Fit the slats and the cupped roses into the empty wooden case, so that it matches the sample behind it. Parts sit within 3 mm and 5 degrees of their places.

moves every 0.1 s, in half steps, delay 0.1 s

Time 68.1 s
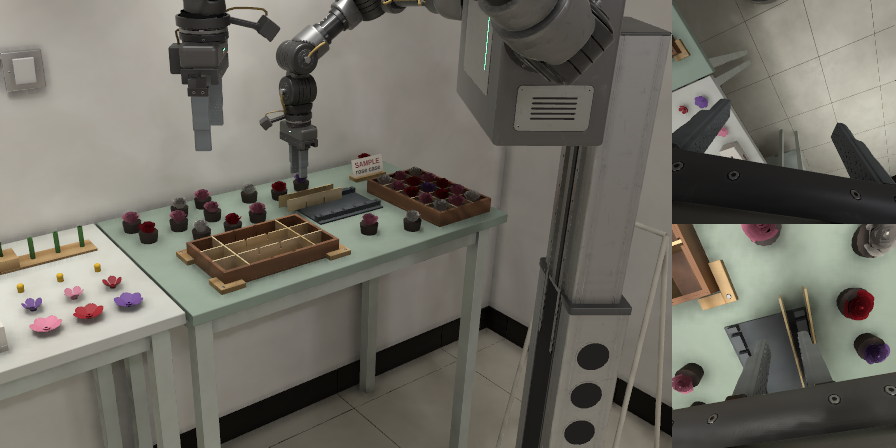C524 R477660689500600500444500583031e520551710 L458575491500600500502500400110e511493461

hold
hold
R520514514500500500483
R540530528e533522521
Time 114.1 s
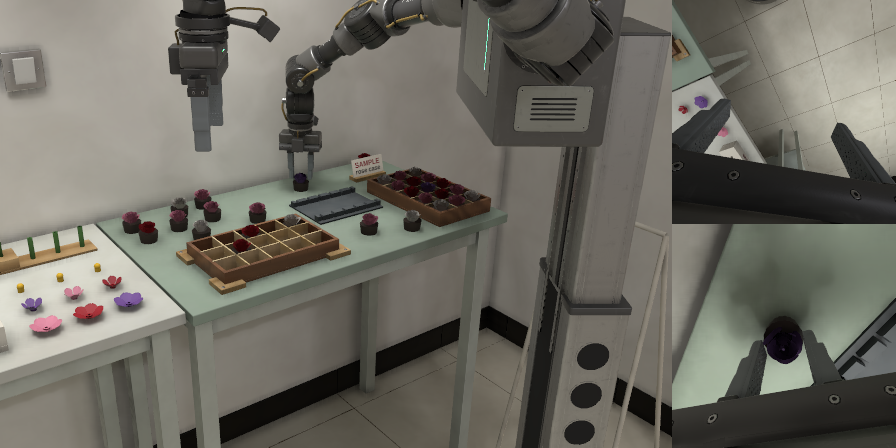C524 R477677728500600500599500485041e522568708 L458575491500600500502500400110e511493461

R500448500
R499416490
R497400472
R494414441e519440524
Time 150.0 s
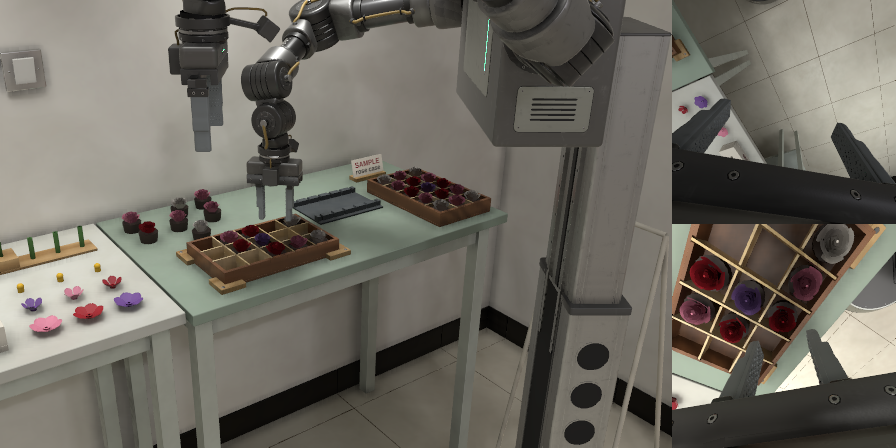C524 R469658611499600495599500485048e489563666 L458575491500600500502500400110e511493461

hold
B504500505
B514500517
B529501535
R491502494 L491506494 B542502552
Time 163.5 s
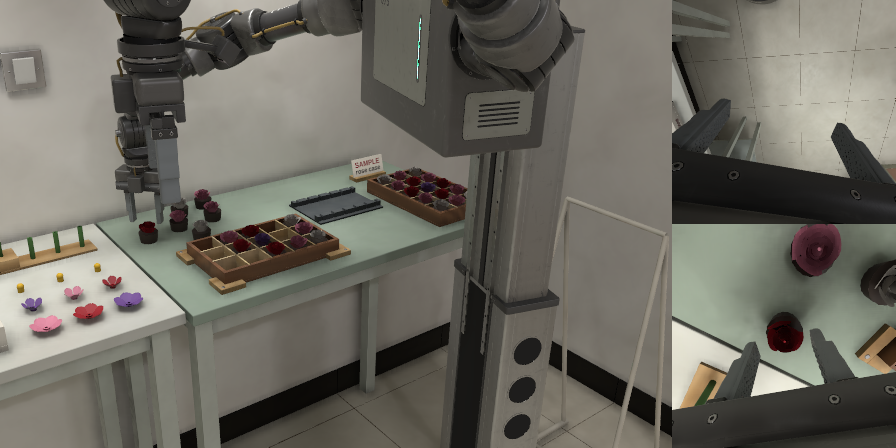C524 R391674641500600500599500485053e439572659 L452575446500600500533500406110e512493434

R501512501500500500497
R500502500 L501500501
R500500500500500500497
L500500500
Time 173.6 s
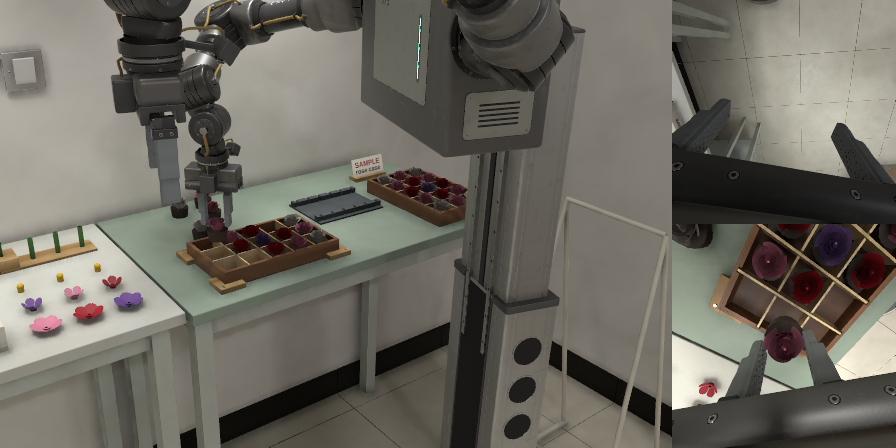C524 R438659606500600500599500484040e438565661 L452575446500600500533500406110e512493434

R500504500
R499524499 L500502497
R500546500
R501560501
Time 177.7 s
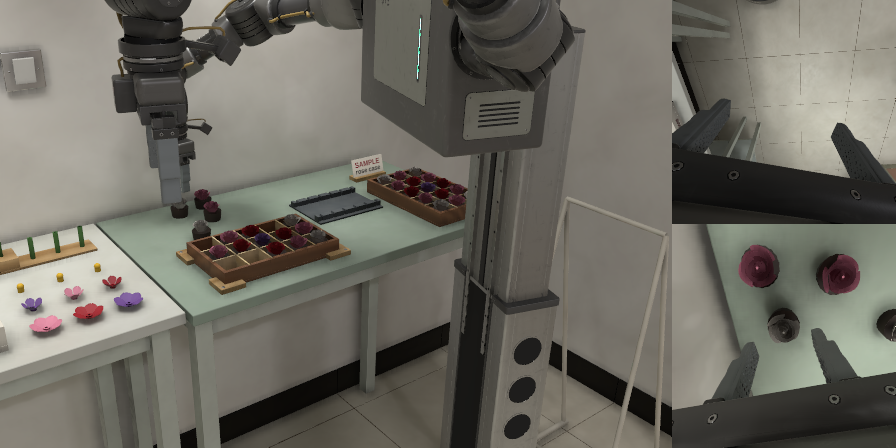C524 R402667679500600500569500427058e453563683 L452575446500600500533500406110e512493433

R497544500
R499556499
R500546500500500500497
R501530501 L499500501
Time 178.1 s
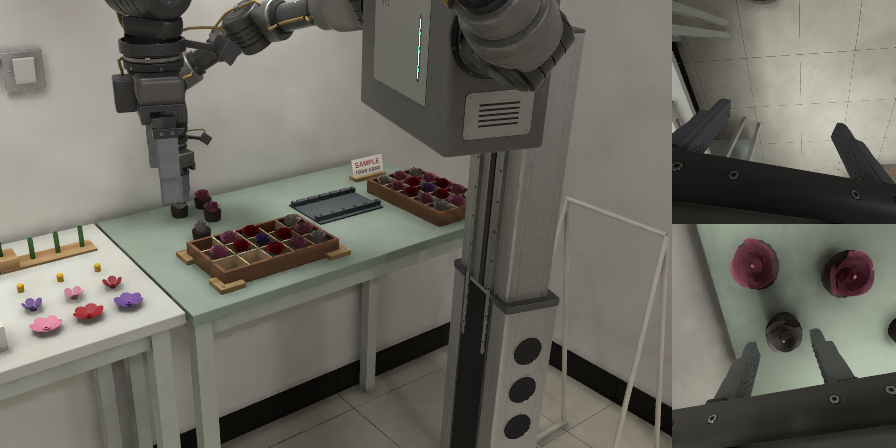C524 R401674679500600500569500427053e451567679 L452575446500600500533500406110e512493433

R501512501500500500497
R501502501
R501498501500500500497
R500500500 L501500499
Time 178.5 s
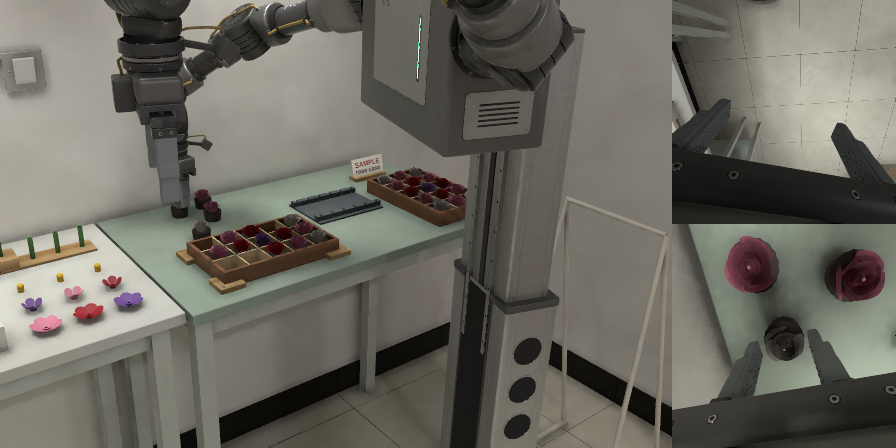C524 R402677679500600500569500427047e450570677 L452575446500600500533500406110e512493434

R499500499500500500497
R499500499 L501500499
R500498500500500500497
hold
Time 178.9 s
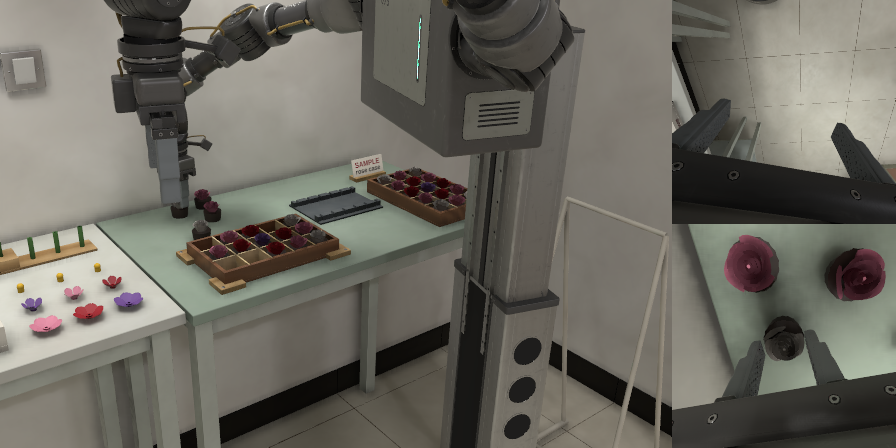C524 R401677679500600500569500427041e450570677 L452575446500600500533500406110e512493434

R500500500500500500497
R500500500
R500482500
R500450500
R504420493500498500500
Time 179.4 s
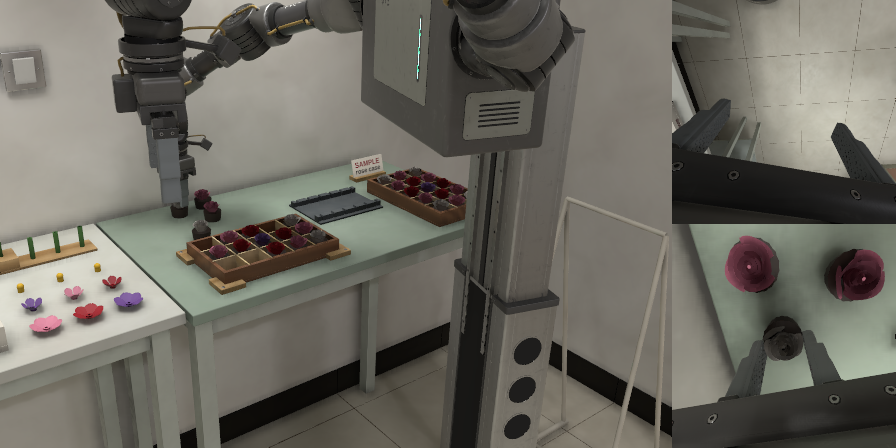C524 R402676679501600500569500427040e450569677 L452575446500600500533500406110e512493433

R513404479500496500500e522434544
R524418453500488500500
R536446423500476500500
R546478402500468500500
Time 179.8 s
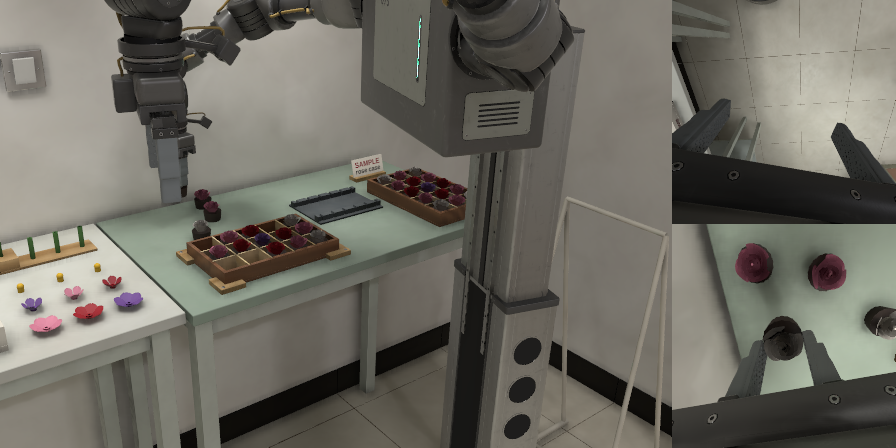C524 R403660675500600500571500430040e454558685 L452575446500600500533500406110e512493434

R549496394499466499500
R549502394499466499500 L497500500
R550504392499466499500
R552504394500468500500e476506473
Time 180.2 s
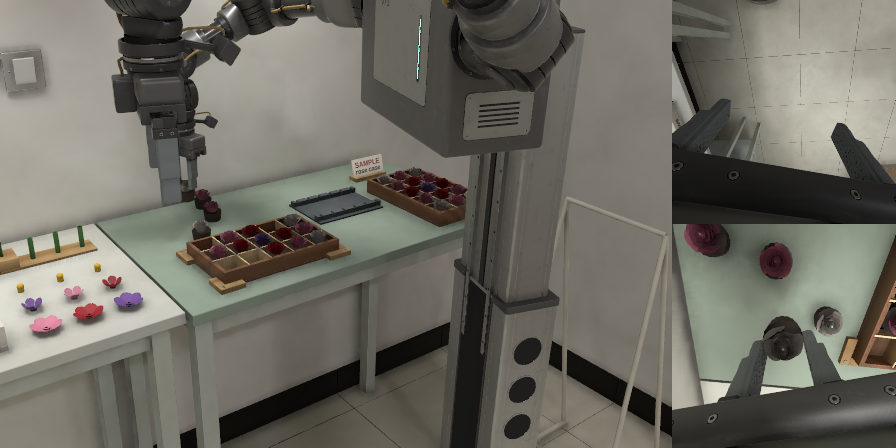C524 R411658658500600500583500444040e455557686 L452575446500600500533500406110e512493434

R553504392500468500500
R550504392499468499500
R552504391499466499500
R545504401499470499500 L501500499
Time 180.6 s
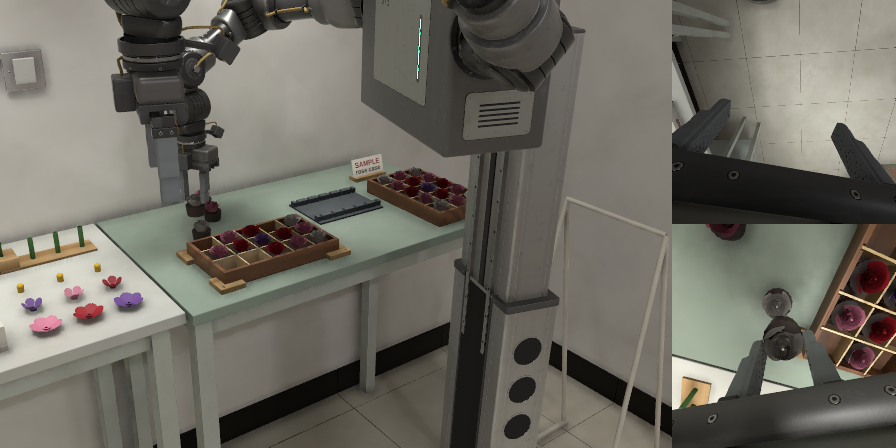C524 R422658635500600500594500466040e450559680 L452575446500600500533500406110e512493434

R538502416500474500500
R525502443500482500500
R515500473
hold
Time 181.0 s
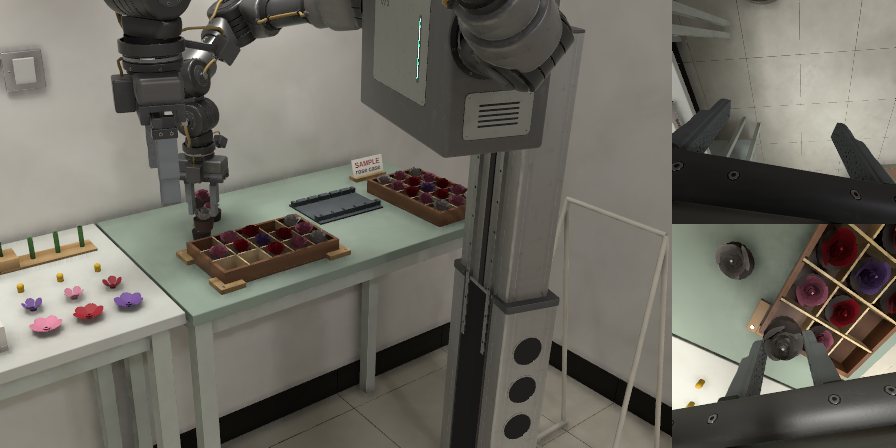C524 R428659619500600500598500483040e443563671 L452575446500600500533500406110e512493434

R501500501
hold
R500504500
R501522499
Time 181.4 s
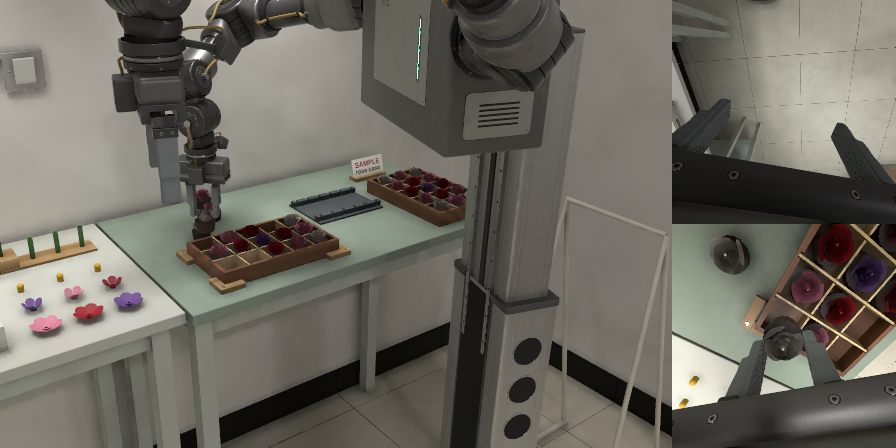C524 R430659618500600500599500485040e443563670 L452575446500600500533500406110e512493434

R501544499
R501562499e498528484
R501566501
R500556500
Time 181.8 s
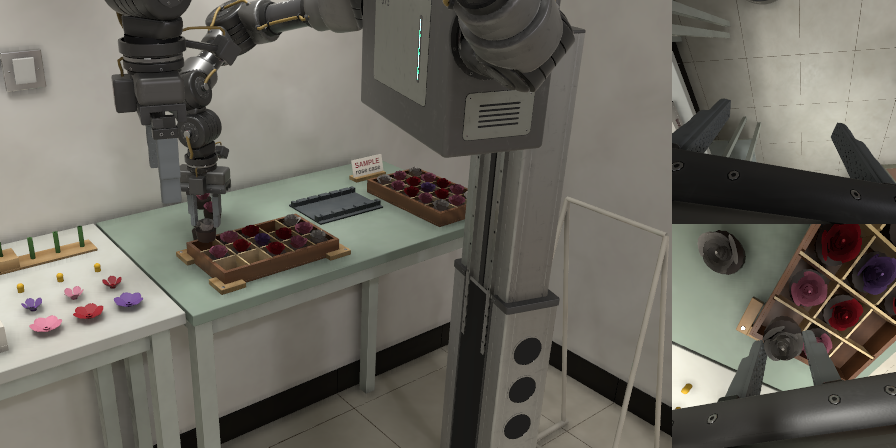C524 R430666617500600500599500485040e443567669 L452575446500600500533500406110e512493433

R501542501 L499500501
R500524500
R501512501500500500508
hold
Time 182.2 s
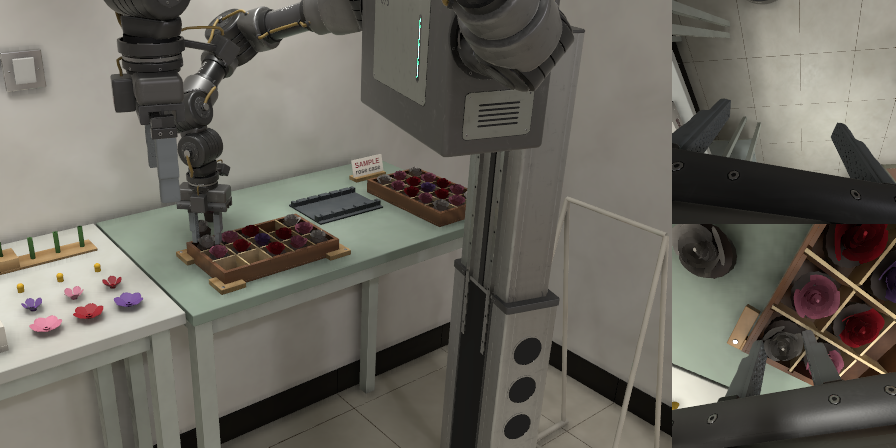C524 R430675618500600500599500484040e443572667 L452575446500600500533500406110e512493434

hold
R500500497 L501500499
hold
hold
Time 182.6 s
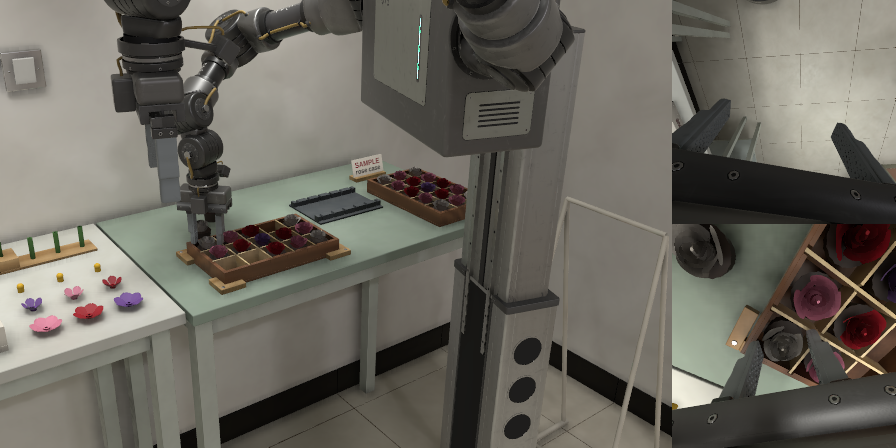C524 R430676617500600500599500485048e443572666 L452575446500600500533500406110e512493434

hold
R500468503
R500440508500500500510
R495424531
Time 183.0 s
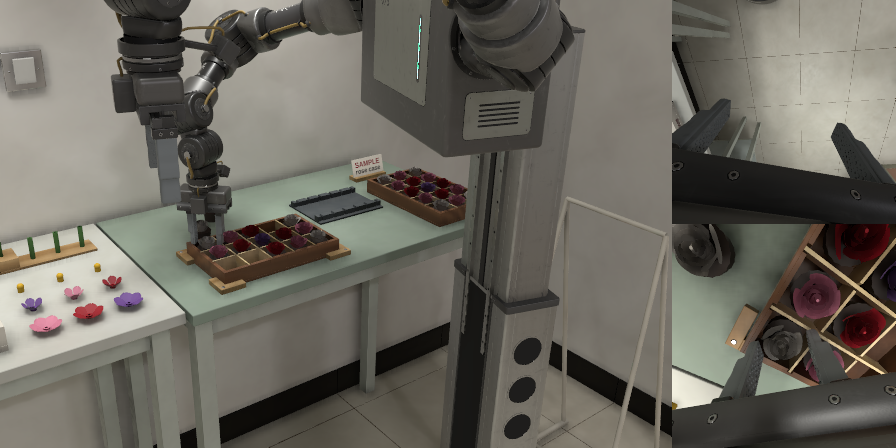C524 R430676617500600500599500485048e443571667 L452575446500600500533500406110e512493434

R495436559
R489462588
R489492602
R487510610
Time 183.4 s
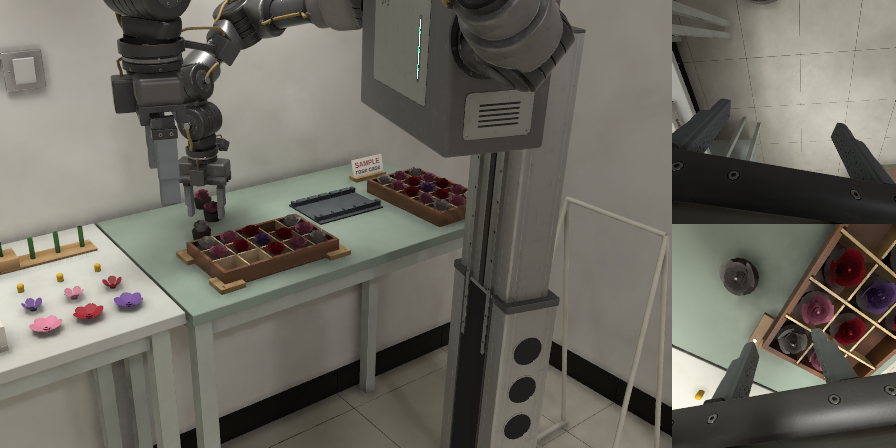C524 R429662627500600500599500485058e448563677 L452575446500600500533500406110e512493434

R487512610e546480553
R485512609e544478549
R488510609
R489510610
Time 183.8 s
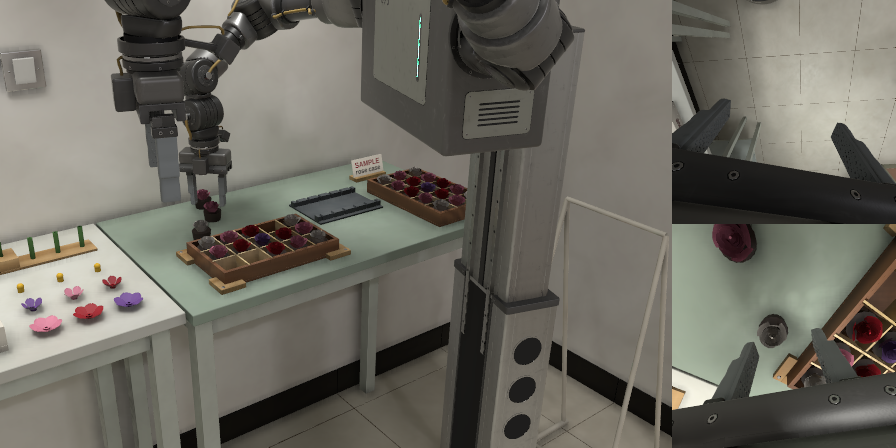C524 R426664648500600500599500485058e457559687 L452575446500600500533500406110e512493433

R488510606
R489510593
R491508572
R496504541
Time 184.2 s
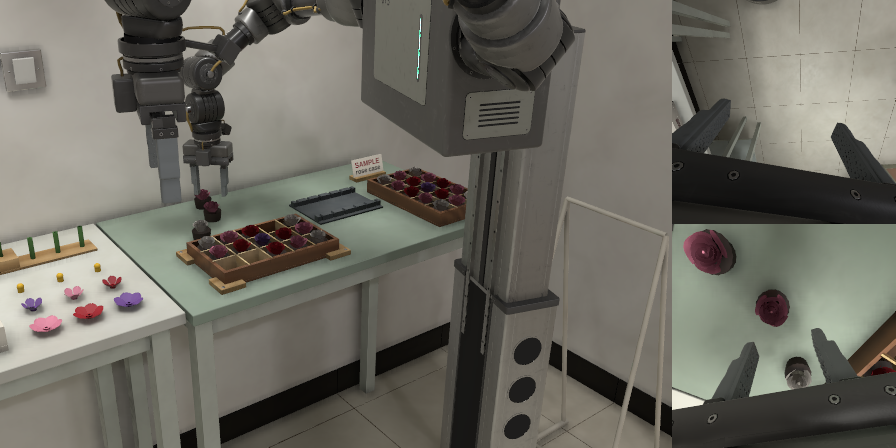C524 R424666669500600500599500485058e464557694 L452575446500600500533500406110e512493433

hold
hold
R500498497
R499500499
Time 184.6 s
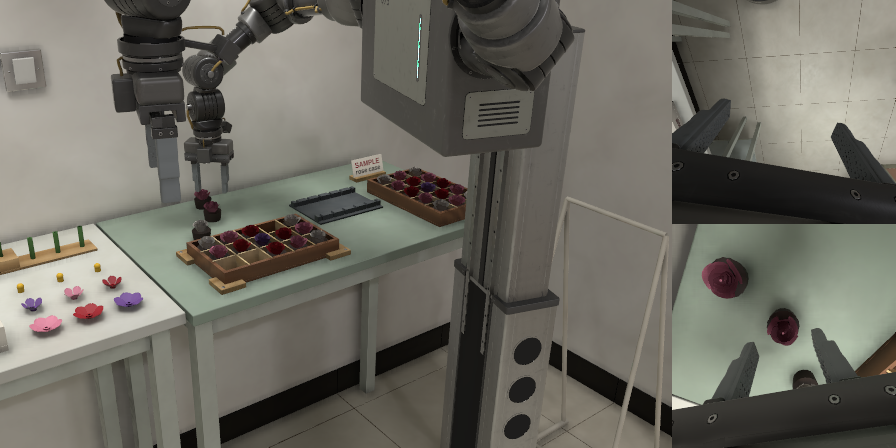C524 R424667674500600500599500485058e465557695 L452575446500600500533500406110e512493433

R499512499500500500497
R499534499
R499550499
R499552499
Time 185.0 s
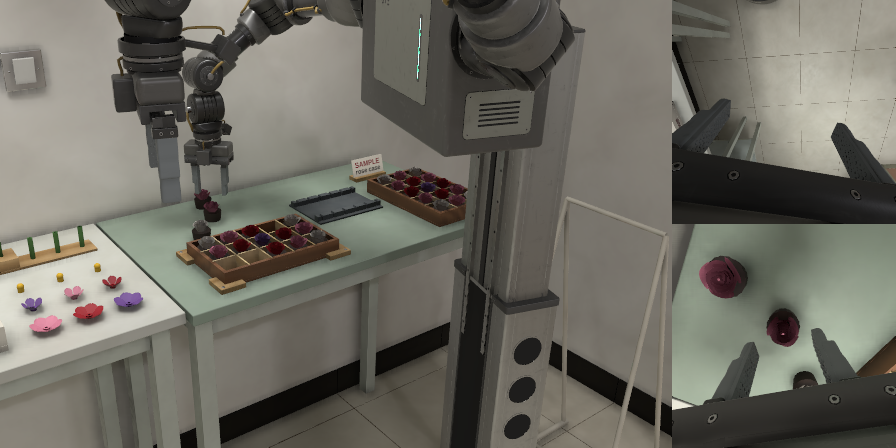C524 R424669674500600500599500485058e464558694 L452575446500600500533500406110e512493433

R499538499500500500497
R500520500
R500506500500500500497
hold
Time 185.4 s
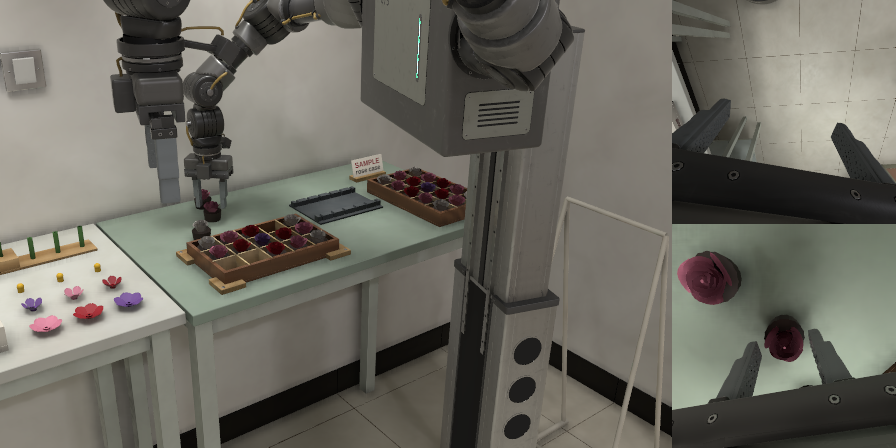C524 R423677673501600500599499485052e462563691 L452575446500600500533500406110e512493433

R500500500500500500497
hold
R500500500500500500497
hold
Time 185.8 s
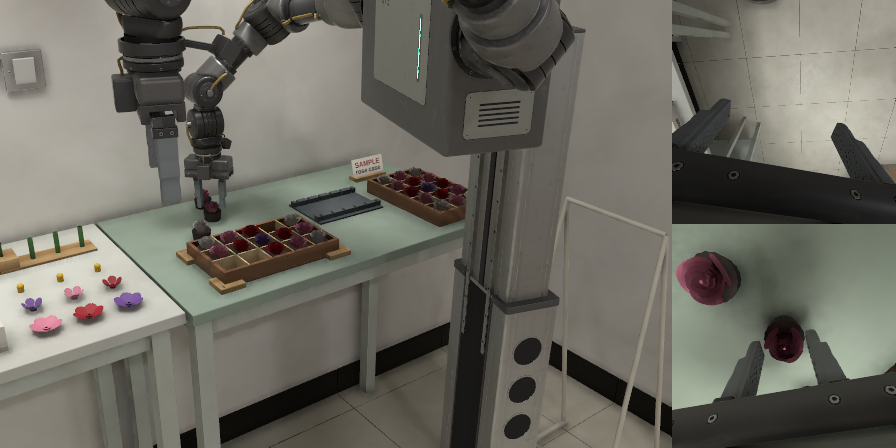C524 R423677674501600500599499485046e462563691 L452575446500600500533500406110e512493433

R501498501500500500497
hold
R500494500500500500497
R500468497
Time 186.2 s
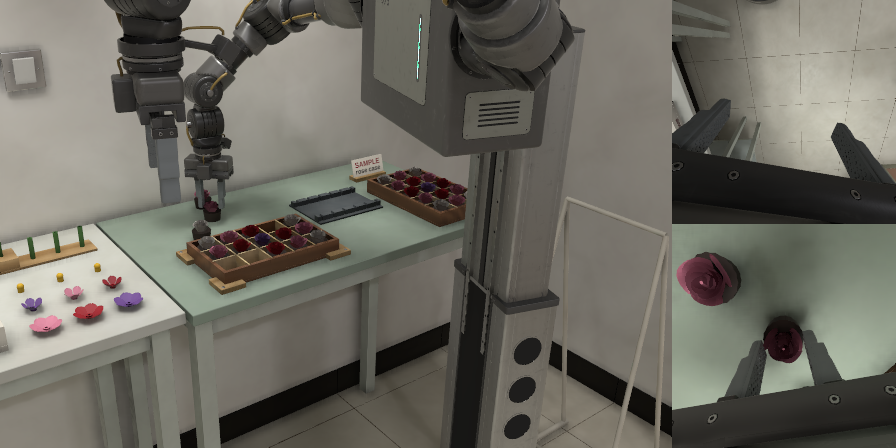C524 R423677674501600500599499485041e462563691 L452575446500600500533500406110e512493433

R501436496
R507410484
R517406469
R531430440e511468514
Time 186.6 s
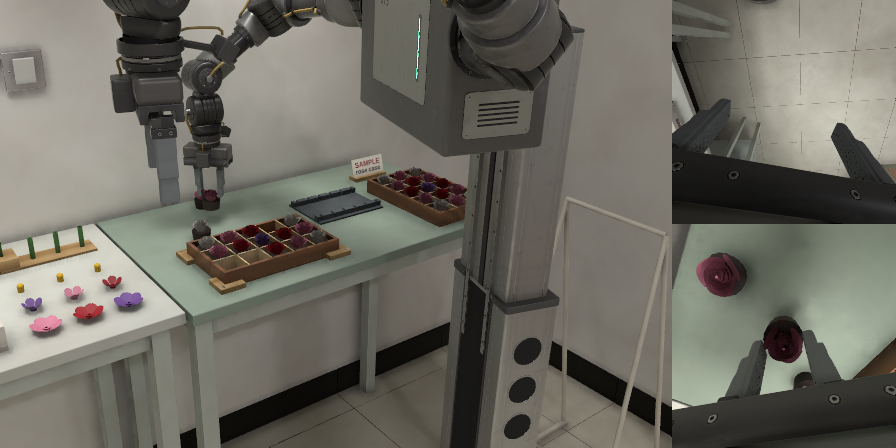C524 R423669673500600500599500485041e465558694 L452575446500600500533500406110e512493433

R545462415500500500500e496488499
R550488398e479500485
R552498394e470510476
R550504395
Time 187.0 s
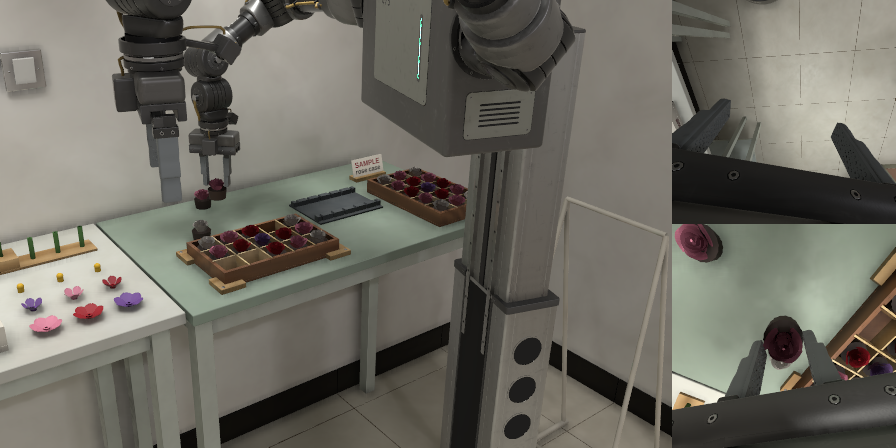C524 R431657658500600500599500484041e465554695 L452575446500600500533500406110e512493434

R552504396
R554504396 L501500501
R553502395
R553504395
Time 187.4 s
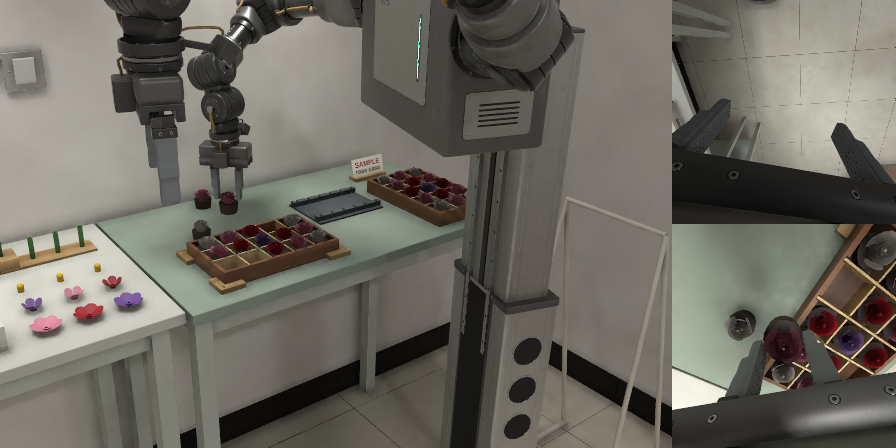C524 R440658638500600500599500484041e457558688 L452575446500600500533500406110e512493434

R550504395
R550504395e436532403
R550502398e437528393
R542502412e443512393
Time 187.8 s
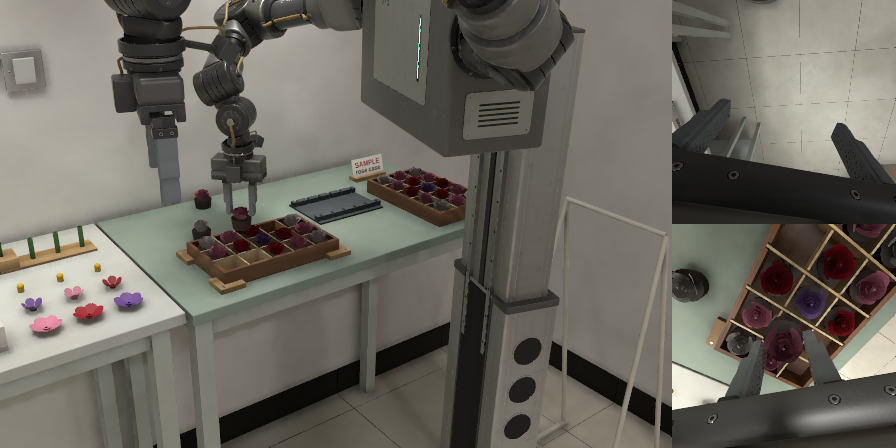C524 R449659620500600500599500484041e445565673 L452575446500600500533500406110e512493434

R535502430e457508407
R521500462e476500442
Re493502479
L501498501
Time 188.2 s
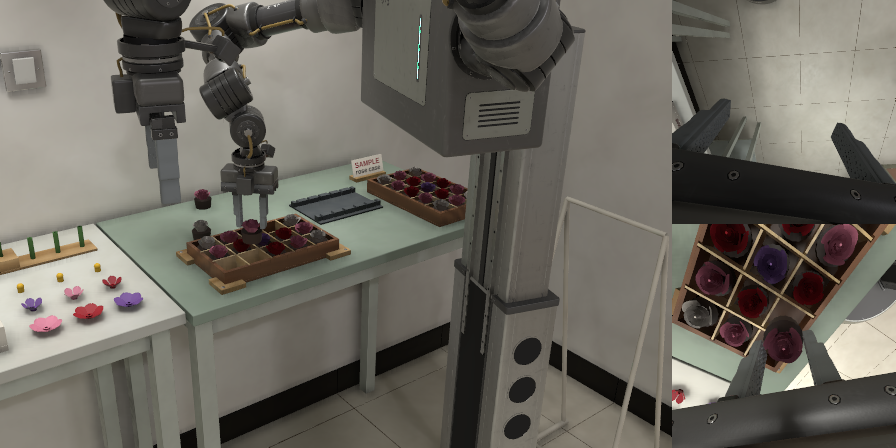C524 R457659603500600500599500484041e436567656 L452576446500600500533500406110e512493434

R500502503
hold
R500512497
R500534497
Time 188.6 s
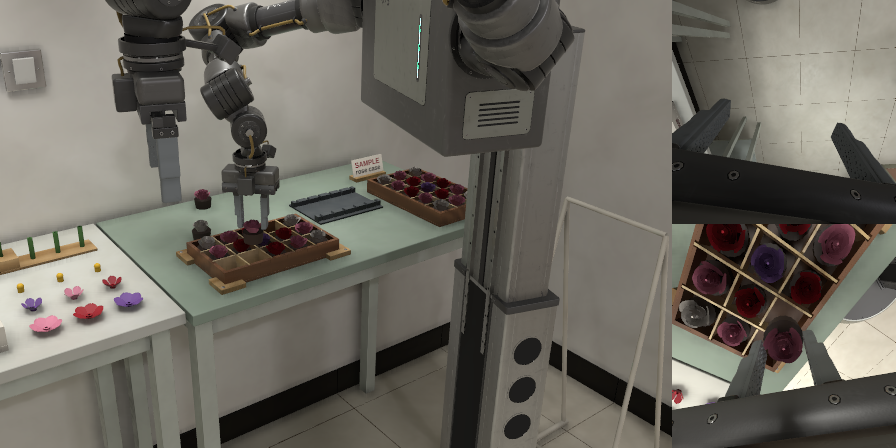C524 R457659603500600500599500484041e436567655 L452575446500600500533500406110e512493433

R501554499
R501564501
R501560501
R501550501 L500500503
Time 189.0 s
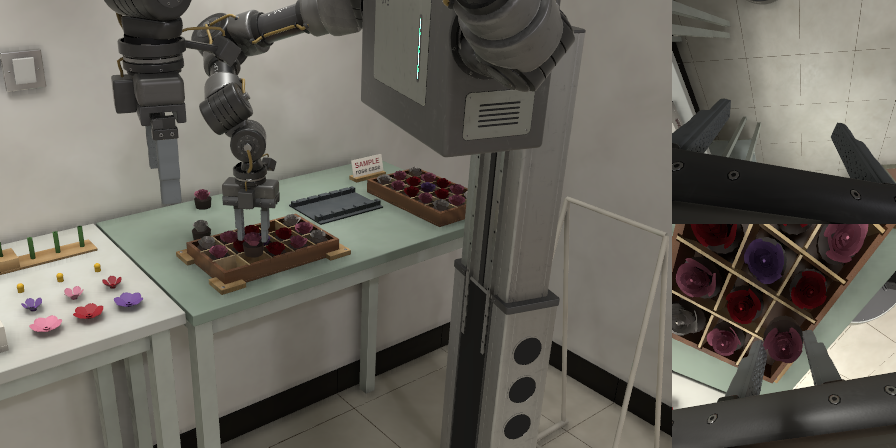C524 R457668603501600500599499484041e438573655 L452575446500600500533500406110e512493433

R500534500 L499500501
R500518500
R500506500500500500507
hold
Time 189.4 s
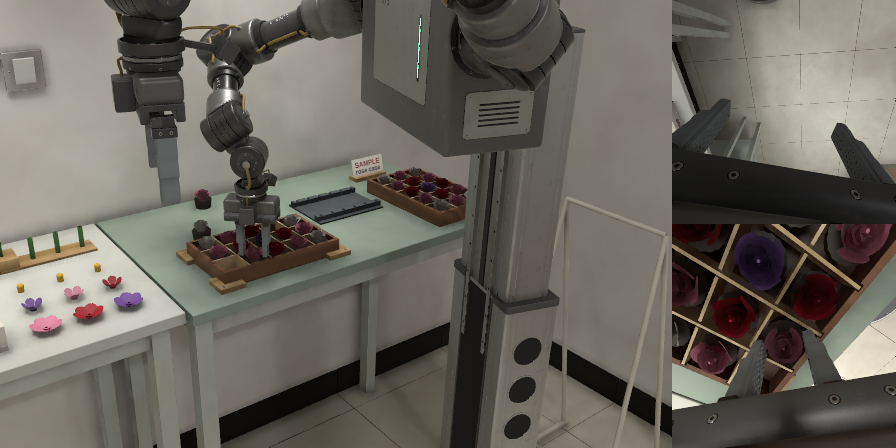C524 R457676603500600500599500485041e440578655 L452575446500600500533500406110e512493434

hold
R500500500
hold
L501500499
hold
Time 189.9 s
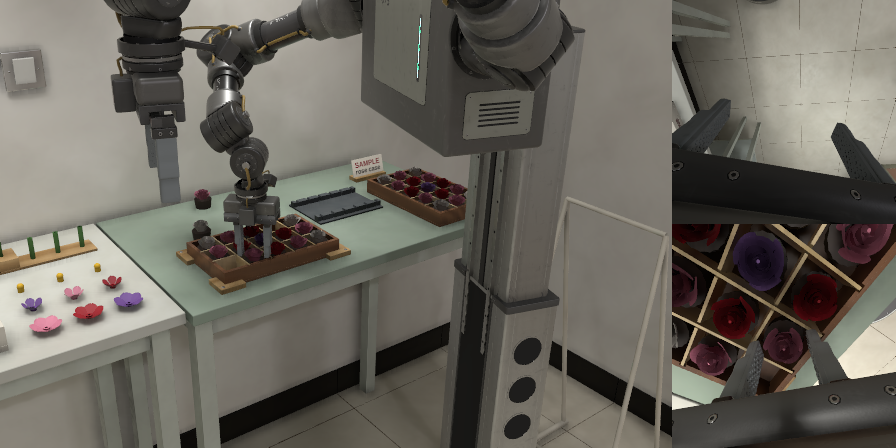C524 R457676603501600500599499484048e440578655 L452575446500600500533500406110e512493434

hold
hold
R499466501
R493432507500500500510
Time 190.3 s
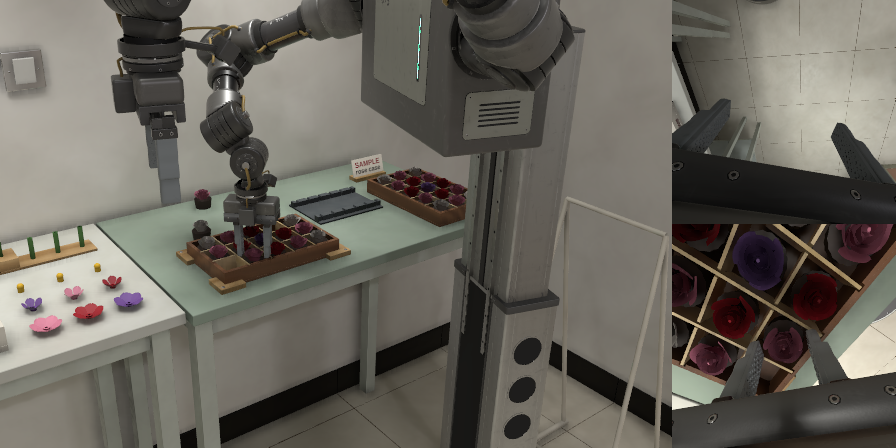C524 R457676603501600500599499484048e440578655 L452575446500600500533500406110e512493433

R472422528e492434534
R452442554
R431472578
R421496588
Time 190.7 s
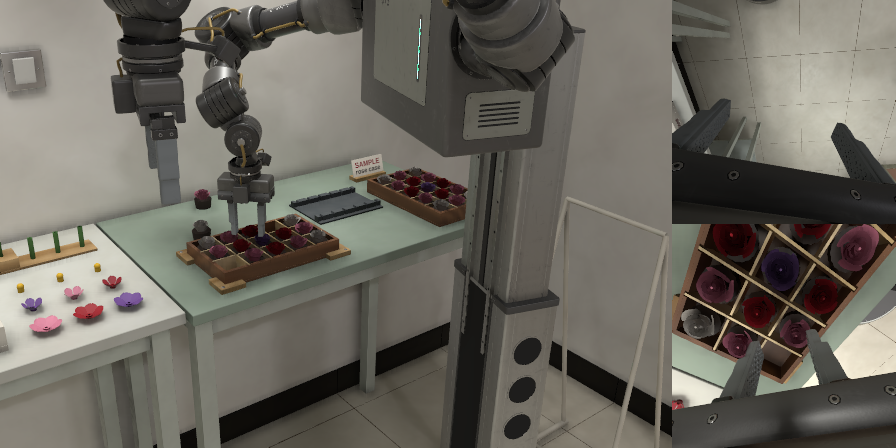C524 R453664608500600500599500485048e439568662 L452576446500600500533500406110e512493433

R419512594 L500498503
R417514593
R419514591 L500500500
R421512585e524482535
